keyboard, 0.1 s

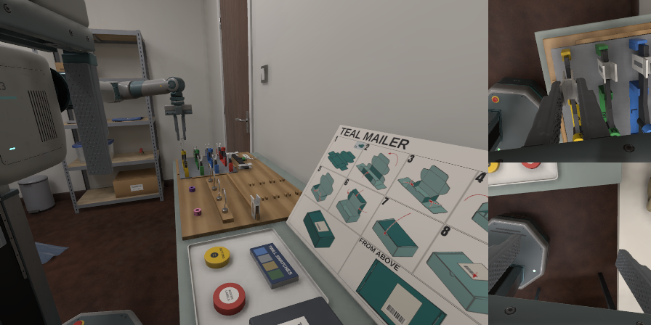R -167 75 188, 0 100 0, 6 0 -100, 128. L -328 214 1178, 1 100 0, 96 0 29, 19. Base. Camera 352, -1 29 96, 100 3 0

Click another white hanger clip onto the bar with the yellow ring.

L> x19
